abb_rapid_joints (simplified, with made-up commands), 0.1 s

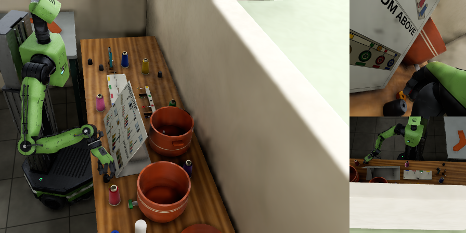R joints 0 45 119 -85 34, 467 -446 45, 2 -43 -90, 88 -41 22, 44, tips 15 17 124, 24 76 125, 6 76 125, -10 40 67. Torso joints 584. Camera 790 -1320 1316, -3 73 -69, 99 12 9
MoveAbsJ [0.1,44.8,118.6,-85.3,33.8], v10, fine, tool0;
g_MoveTo 44.1;
Set_thumb [15.1,17.2,124.1];
Set_index [23.6,76.3,125.2];
Set_middle [6.0,76.2,124.9];
Set_ring [-10.0,40.1,66.5];
Set_torso [584.4];

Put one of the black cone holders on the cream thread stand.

MoveAbsJ [-2.0,44.8,117.3,-81.1,33.9], v200, fine, tool0;
g_MoveTo 35.1;
Set_thumb [15.1,22.2,124.1];
Set_index [23.6,71.3,125.2];
Set_middle [6.0,72.2,124.9];
Set_ring [-9.9,39.5,65.8];
